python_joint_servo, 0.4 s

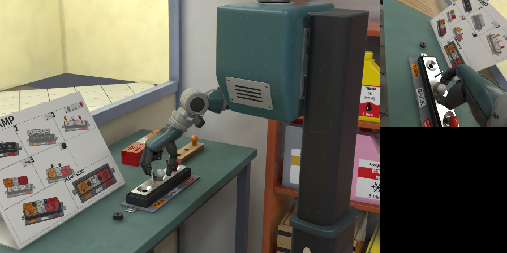R joints 25 45 -53 114 49 -55 -4, 427 -52 56, 0 0 -100, 55 84 0, 32, tips 15 24 124, 23 70 125, 7 71 125, -10 40 65, -21 39 58. Torso joints 778. Base. Camera -529 953 636, 61 -73 -30, -77 -64 0
arm.servo_j([0.439, 0.783, -0.920, 1.992, 0.852, -0.962, -0.070])
arm.gripper.move(0.032)
arm.move_thumb(0.015, 0.024, 0.124)
arm.move_index(0.023, 0.070, 0.125)
arm.move_middle(0.007, 0.071, 0.125)
arm.move_ring(-0.010, 0.040, 0.065)
arm.move_little(-0.021, 0.039, 0.058)
torso.move(0.778)
base.move(0.000, 0.000, 0.000)

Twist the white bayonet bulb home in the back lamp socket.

arm.servo_j([0.440, 0.782, -0.921, 1.988, 0.852, -0.959, -0.072])
arm.gripper.move(0.018)
arm.move_thumb(0.015, 0.033, 0.124)
arm.move_index(0.023, 0.061, 0.125)
arm.move_middle(0.007, 0.061, 0.125)
arm.move_little(-0.021, 0.039, 0.059)
